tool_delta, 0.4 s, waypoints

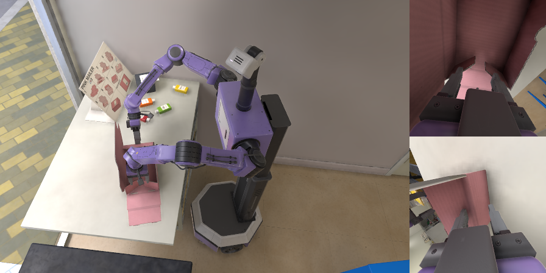R -301 1307 969, 11 81 -58, -15 59 80, 49. L -260 1310 725, -2 100 -1, 98 2 17, 67. Base. Camera 1394, 4 79 61, 100 -5 0

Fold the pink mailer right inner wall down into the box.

R504476522482501500501 L501500516497501501499 B500500500
